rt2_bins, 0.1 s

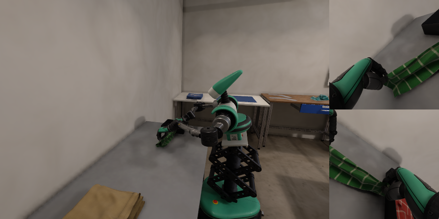R 496 58 69, 25 -2 -97, 96 -10 25, 0, tips 14 48 120, 19 59 125, 4 57 124, -12 53 122, -28 55 109. L 533 274 70, 26 -3 -97, -96 12 -26, 0, tips 18 -49 121, 20 -61 127, 4 -53 124, -13 -50 122, -27 -52 110. Base. Camera 23 1377 681, 38 -88 -29, -92 -40 -1

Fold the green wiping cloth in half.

0 127 128 128 128 128 128 255 128 128 128 128 128 128 128 128 128 128 128 128 128 128 128 127 128 128 128 128 128 255 128 128 128 128 128 128 128 128 128 128 128 128 128 128 128 128 128 128
